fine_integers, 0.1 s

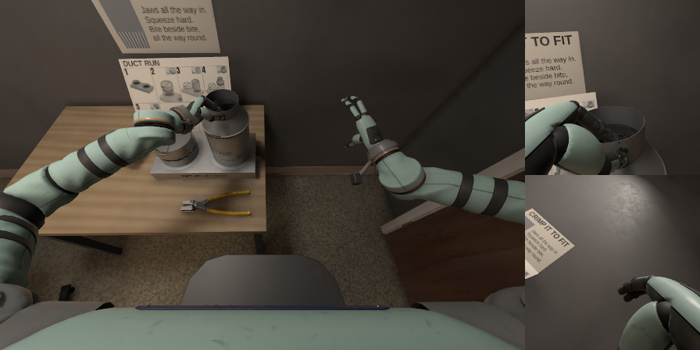R 495 -221 297, 77 28 -57, 54 19 82, 81, tips 13 -21 98, 17 100 98, 3 100 99. L 543 119 282, 28 -66 -70, -96 -18 -22, 0, tips 13 -33 104, 18 -42 105, 4 -42 105. Base. Head 0 54. Camera 106 0 680, 51 0 -86, 0 -100 0
49549,-22103,29744,13782,19607,10193,8060,1312,-2131,9752,1744,9995,9763,331,10032,9904,54286,11891,28248,19425,-17725,10152,0,1274,-3325,10355,1764,-4214,10541,352,-4160,10490,0,0,0,6,9510

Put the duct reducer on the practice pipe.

49546,-22125,29736,13782,19606,10194,8060,1300,-2156,9760,1743,10004,9758,331,10038,9904,54253,11878,27710,19430,-17740,10167,0,1541,-6641,8269,1468,-1551,8861,444,-3001,9706,-1,4,0,3,9507
